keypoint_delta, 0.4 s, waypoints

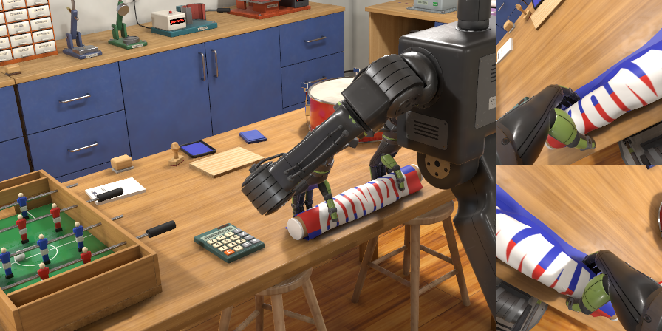R 341 824 1748, 27 89 -38, -54 46 70, 51, tips 15 9 124, 21 76 125, 4 76 125, -13 77 122, -28 78 109. L 134 819 1593, 19 95 -26, 58 -32 -75, 82, tips 15 2 125, 21 -95 126, 4 -95 125, -13 -96 121, -27 -95 107. Base. Camera 851, -2 39 92, 100 6 0

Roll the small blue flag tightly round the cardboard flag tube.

R491502511492508511508494490t500513499i500494499m500496499r500498499l500498500 L491502511503498496498502502t500500500i501499499m500498500r500500500l499498500 B500500500
